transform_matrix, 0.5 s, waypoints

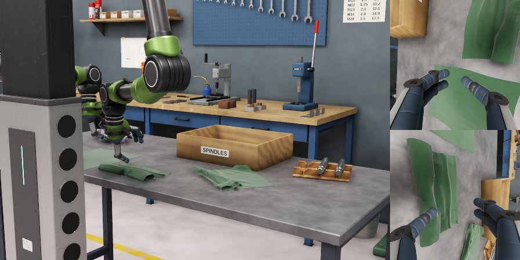R 251 -10 94, 70 11 -71, 71 0 70, 69, tips 0 -43 146, 12 43 147, -12 43 147. L 317 176 117, 49 -22 -84, -86 -2 -50, 22, tips 0 20 145, 12 -19 147, -12 -20 146. Base. Camera -971 -1190 458, 79 59 -17, 60 -80 0
right matrix: -0.080 0.710 0.699 0.251 0.993 -0.001 0.115 -0.010 0.082 0.704 -0.706 0.094; gripper: 0.069; thumb: 0.000 -0.043 0.146; index: 0.012 0.043 0.147; middle: -0.012 0.043 0.147
left matrix: -0.091 -0.864 0.495 0.317 -0.976 -0.020 -0.215 0.176 0.196 -0.503 -0.842 0.117; gripper: 0.022; thumb: 0.000 0.020 0.145; index: 0.012 -0.019 0.147; middle: -0.012 -0.020 0.146
base: 0.000 0.000 0.000

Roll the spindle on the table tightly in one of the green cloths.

right matrix: -0.153 0.703 0.694 0.252 0.977 0.000 0.214 -0.024 0.151 0.711 -0.687 0.087; gripper: 0.027; thumb: 0.000 -0.024 0.146; index: 0.012 0.020 0.147; middle: -0.012 0.021 0.147
left matrix: -0.162 -0.811 0.562 0.299 -0.961 0.000 -0.278 0.141 0.226 -0.585 -0.779 0.102; gripper: 0.023; thumb: 0.000 0.020 0.146
